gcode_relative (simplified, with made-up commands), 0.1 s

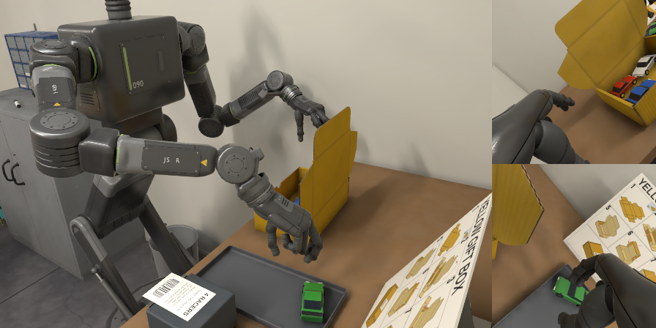R 607 -161 896, -1 0 -100, 94 35 -1, 48, tips 15 15 125, 23 78 125, 6 79 126, -10 41 66, -21 39 59. L 403 342 936, 33 -10 -94, -90 26 -35, 96, tips 15 13 123, 24 -106 124, 6 -106 125, -10 -40 66, -21 -40 59. Base. Camera 928 -730 1390, -54 73 -41, 82 58 -5

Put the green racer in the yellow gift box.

T1 G91 G1 X16.3 Y-5.4 Z-3.3 A-0.1 B-0.1 C1.0 S47.8
